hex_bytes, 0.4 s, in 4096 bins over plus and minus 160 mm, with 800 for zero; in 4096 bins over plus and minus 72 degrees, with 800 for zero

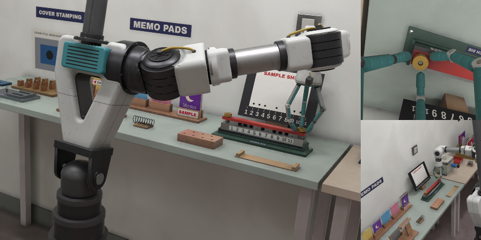R 429 445 1576, 0 100 0, -73 0 68, 35, tips 0 -25 199, 20 12 199, -20 11 199. Base. Camera 530, 2 27 96, 100 -7 0

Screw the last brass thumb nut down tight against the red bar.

8047FF7FE7FA8022C1C9680080080080D802800800800800800800800
